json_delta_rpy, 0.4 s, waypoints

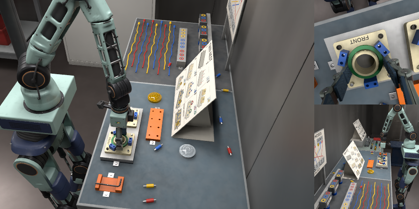R 332 -27 64, -1 0 -100, 1 100 0, 70. Base. Camera 506 -760 1001, -3 71 -70, 99 9 4

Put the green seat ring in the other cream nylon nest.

{"arm": {"position": {"x": 0.0, "y": 0.0, "z": -4.0}, "rotation": {"roll": 0.0, "pitch": -0.1, "yaw": 0.0}, "grip": 0.39}}
